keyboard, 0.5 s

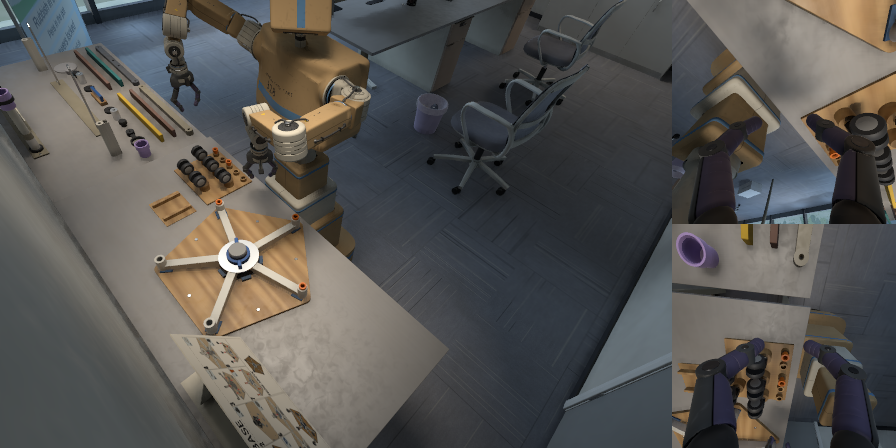R -523 878 1319, 0 100 0, 67 0 74, 46, tips 0 -31 146, 0 31 147. L -198 964 1030, -5 98 20, -97 0 -23, 52, tips 0 35 146, 0 -34 146. Base. Camera 1067, 7 76 64, 100 -9 0

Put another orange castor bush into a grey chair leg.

R> a2 f1 w2 x1 L> a2 r1 w2 B -12 -30 -11.5
